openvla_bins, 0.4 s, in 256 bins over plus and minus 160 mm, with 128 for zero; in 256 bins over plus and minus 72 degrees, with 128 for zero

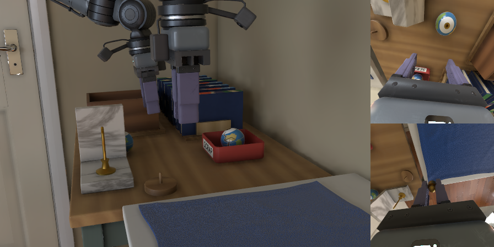R 1 -16 551, 3 96 26, 23 25 -94, 21. L -81 -44 884, 13 96 25, -20 -22 95, 75. Base. Camera 312, -2 -96 -27

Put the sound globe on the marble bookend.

128 128 128 128 128 128 0 74 145 136 129 120 136 203 128 128 128
